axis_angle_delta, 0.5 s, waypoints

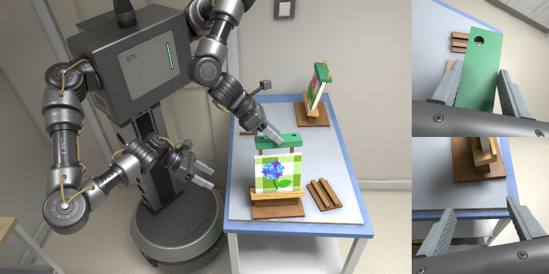R 434 -67 133, 63 46 -62, 70 -68 21, 66. L 574 94 287, 58 37 -73, 70 -69 21, 45. Camera 954 -467 894, -59 46 -66, 69 71 -11

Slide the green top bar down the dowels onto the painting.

right position: 0.0 0.0 0.0
left position: 0.4 -0.4 -3.1; rotation: 0.22 -0.97 0.12 0.1; gripper: 3.5
